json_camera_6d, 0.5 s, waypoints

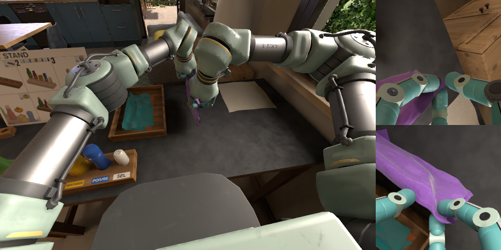R 38 -77 514, -10 37 92, 12 93 -36, 20, tips 0 -37 147, 8 3 146, -8 3 146. L -7 -242 655, 4 11 99, -23 -97 11, 7, tips 0 17 147, 8 -3 146, -8 -3 146. Base. Head -10 48. Camera 478, 0 -66 -75
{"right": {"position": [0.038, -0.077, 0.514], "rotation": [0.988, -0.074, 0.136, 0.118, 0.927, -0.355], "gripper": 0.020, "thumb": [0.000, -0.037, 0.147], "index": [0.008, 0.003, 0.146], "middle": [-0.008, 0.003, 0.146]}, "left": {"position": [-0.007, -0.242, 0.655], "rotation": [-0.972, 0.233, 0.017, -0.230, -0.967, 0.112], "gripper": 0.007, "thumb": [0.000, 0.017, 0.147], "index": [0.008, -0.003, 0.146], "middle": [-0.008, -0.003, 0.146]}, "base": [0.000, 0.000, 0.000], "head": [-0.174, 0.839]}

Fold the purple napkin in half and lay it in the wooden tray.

{"right": {"position": [0.018, -0.099, 0.493], "rotation": [0.985, -0.074, 0.154, 0.126, 0.923, -0.364], "gripper": 0.005, "thumb": [0.000, -0.037, 0.147], "index": [0.004, 0.003, 0.144], "middle": [-0.003, 0.002, 0.144]}, "left": {"position": [-0.026, -0.263, 0.637], "rotation": [-0.973, 0.231, 0.019, -0.228, -0.968, 0.105], "gripper": 0.000, "thumb": [0.000, 0.017, 0.146], "index": [0.004, -0.002, 0.145], "middle": [-0.004, -0.002, 0.144]}, "base": [0.000, 0.000, 0.000], "head": [-0.176, 0.839]}
